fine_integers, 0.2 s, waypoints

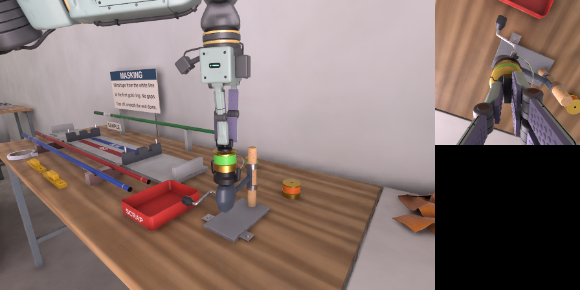R 714 -147 203, 0 -1 -100, 97 26 0, 10. Camera 345 -373 309, 80 53 -28, 54 -84 -3
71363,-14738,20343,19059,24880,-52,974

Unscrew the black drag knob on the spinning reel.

71369,-14671,20342,19285,24764,-23,791
